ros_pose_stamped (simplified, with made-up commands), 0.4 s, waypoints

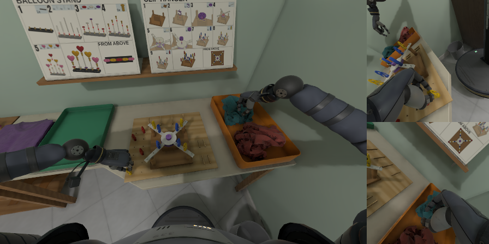R 564 -287 221, 0 0 -100, 95 32 0, 8, tips 15 31 125, 16 63 126, 6 44 74, -10 40 66, -21 39 60. L 334 260 69, 1 -1 -100, -15 99 -1, 0, tips 15 -36 124, 17 -57 125, 7 -43 70, -10 -40 62, -21 -39 56. Base. Head 0 49. Camera 129 0 638, 66 0 -75, 0 -100 0
right_pose: {position: {x: 0.5639, y: -0.2866, z: 0.2206}, orientation: {x: -0.585, y: -0.811, z: 0.000, w: 0.001}}
right_gripper: {position: 0.0076}
right_thumb: {thumb_x: 0.0152, thumb_y: 0.0307, thumb_z: 0.1249}
right_index: {index_x: 0.0157, index_y: 0.0630, index_z: 0.1256}
right_middle: {middle_x: 0.0058, middle_y: 0.0436, middle_z: 0.0741}
right_ring: {ring_x: -0.0098, ring_y: 0.0399, ring_z: 0.0658}
right_little: {little_x: -0.0214, little_y: 0.0387, little_z: 0.0596}
left_pose: {position: {x: 0.3340, y: 0.2598, z: 0.0691}, orientation: {x: -0.076, y: 0.997, z: -0.003, w: 0.004}}
left_gripper: {position: 0.0000}
left_thumb: {thumb_x: 0.0152, thumb_y: -0.0361, thumb_z: 0.1239}
left_index: {index_x: 0.0166, index_y: -0.0569, index_z: 0.1255}
left_middle: {middle_x: 0.0066, middle_y: -0.0434, middle_z: 0.0697}
left_ring: {ring_x: -0.0096, ring_y: -0.0400, ring_z: 0.0618}
left_little: {little_x: -0.0210, little_y: -0.0394, little_z: 0.0559}
base: {forward: 0.0000, left: 0.0000, turn_left: 0.000}
head: {pan: 0.000, tilt: 0.853}

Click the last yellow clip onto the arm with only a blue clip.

right_pose: {position: {x: 0.5637, y: -0.2868, z: 0.2208}, orientation: {x: -0.585, y: -0.811, z: -0.001, w: 0.001}}
right_gripper: {position: 0.0074}
right_thumb: {thumb_x: 0.0154, thumb_y: 0.0308, thumb_z: 0.1249}
right_index: {index_x: 0.0156, index_y: 0.0628, index_z: 0.1256}
right_middle: {middle_x: 0.0057, middle_y: 0.0438, middle_z: 0.0741}
right_ring: {ring_x: -0.0098, ring_y: 0.0400, ring_z: 0.0660}
right_little: {little_x: -0.0212, little_y: 0.0387, little_z: 0.0596}
left_pose: {position: {x: 0.3413, y: 0.2451, z: 0.1408}, orientation: {x: -0.127, y: 0.992, z: -0.003, w: 0.000}}
left_thumb: {thumb_x: 0.0170, thumb_y: -0.0499, thumb_z: 0.1200}
left_index: {index_x: 0.0182, index_y: -0.0413, index_z: 0.1204}
left_middle: {middle_x: 0.0067, middle_y: -0.0435, middle_z: 0.0648}
left_ring: {ring_x: -0.0095, ring_y: -0.0410, ring_z: 0.0573}
left_little: {little_x: -0.0213, little_y: -0.0407, little_z: 0.0525}
base: {forward: -0.0001, left: 0.0000, turn_left: 0.000}
